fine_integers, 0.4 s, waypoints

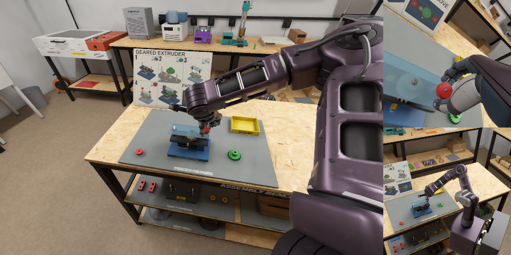R 471 -240 126, 0 1 -100, 64 -77 -1, 31, tips 13 17 104, 20 61 105, 6 62 105, -8 34 55, -18 33 49. Base. Head -24 42. Camera 128 -36 492, 68 -30 -67, -40 -92 0
47148,-23952,12594,-29435,-10664,-4,3136,1299,1745,10435,2008,6124,10516,559,6157,10544,-833,3369,5529,-1827,3277,4863,0,0,0,-4133,7285

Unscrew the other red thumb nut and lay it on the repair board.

47173,-24211,12797,-30740,-6428,48,2084,1300,2245,10435,2008,5626,10516,559,5561,10545,-836,3375,5521,-1815,3281,4953,-6,-4,-6,-4105,7298
